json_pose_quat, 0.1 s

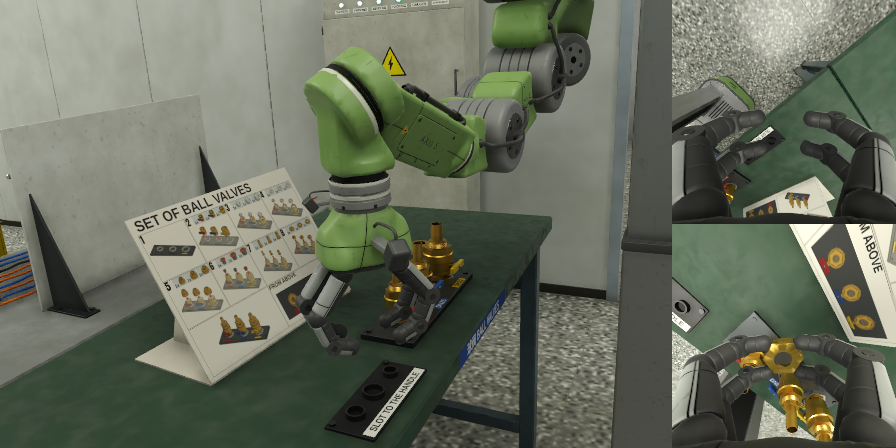R 379 211 126, 0 0 -100, 78 -63 0, 21, tips 19 -19 130, 18 18 130, -18 18 130, -18 -19 131. L 134 642 220, 0 -1 -100, 67 74 0, 37, tips 19 27 130, 18 -26 131, -18 -26 130, -18 26 131. Base. Camera -140 1168 532, 48 -83 -29, -87 -48 -8
{"right": {"position": [0.379, 0.211, 0.126], "rotation": [0.002, -0.901, -0.433, -0.002], "gripper": 0.021, "thumb": [0.019, -0.019, 0.130], "index": [0.018, 0.018, 0.130], "middle": [-0.018, 0.018, 0.130], "ring": [-0.018, -0.019, 0.131]}, "left": {"position": [0.134, 0.642, 0.220], "rotation": [0.001, 0.360, 0.933, -0.003], "gripper": 0.037, "thumb": [0.019, 0.027, 0.130], "index": [0.018, -0.026, 0.131], "middle": [-0.018, -0.026, 0.130], "ring": [-0.018, 0.026, 0.131]}, "base": [0.000, 0.000, 0.000]}

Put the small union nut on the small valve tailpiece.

{"right": {"position": [0.342, 0.207, 0.146], "rotation": [0.000, -0.789, -0.614, 0.004], "gripper": 0.006, "thumb": [0.018, -0.014, 0.127], "index": [0.018, 0.008, 0.125], "middle": [-0.018, 0.009, 0.125], "ring": [-0.018, -0.008, 0.125]}, "left": {"rotation": [0.001, 0.360, 0.933, -0.002], "thumb": [0.019, 0.026, 0.130], "index": [0.018, -0.027, 0.131]}}
